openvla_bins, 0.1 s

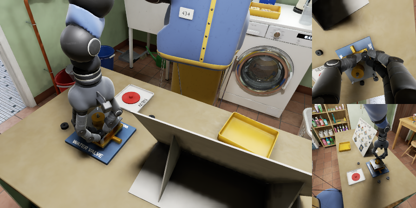R -159 73 601, -3 75 67, -82 36 -44, 13, tips 0 -18 176, 15 18 178, -15 16 177. Camera 552, 3 -75 -66

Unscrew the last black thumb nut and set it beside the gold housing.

128 127 127 128 128 128 0 128 125 129 128 130 129 128 130 128
